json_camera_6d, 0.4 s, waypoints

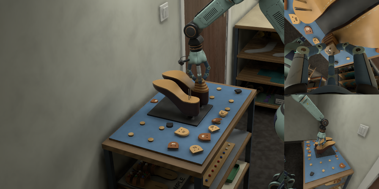R 279 -76 1857, 17 90 41, 6 -42 90, 33, tips 0 -25 146, 20 11 145, -22 12 145. Base. Camera 1001, -7 -88 -47
{"arm": {"position": [0.279, -0.076, 1.857], "rotation": [-0.983, 0.131, 0.129, 0.062, -0.424, 0.904], "gripper": 0.033, "thumb": [0.000, -0.025, 0.146], "index": [0.020, 0.011, 0.145], "middle": [-0.022, 0.012, 0.145]}, "base": [0.000, 0.000, 0.000]}

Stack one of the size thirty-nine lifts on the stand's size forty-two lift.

{"arm": {"position": [0.279, -0.076, 1.857], "rotation": [-0.983, 0.131, 0.129, 0.062, -0.424, 0.904], "gripper": 0.038, "thumb": [0.000, -0.027, 0.146], "index": [0.022, 0.012, 0.145], "middle": [-0.024, 0.013, 0.145]}, "base": [0.000, 0.000, 0.000]}
